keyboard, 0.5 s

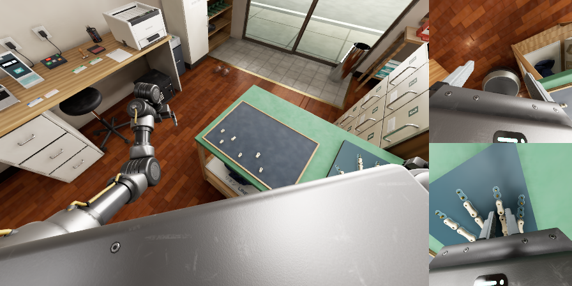R 789 613 176, 0 100 0, 61 0 -79, 22. L -263 591 454, 0 100 0, 98 0 20, 110. Base. Camera 662, 0 86 51, 100 0 0

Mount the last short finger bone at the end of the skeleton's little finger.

R> a74 r17 w35 q2 z7
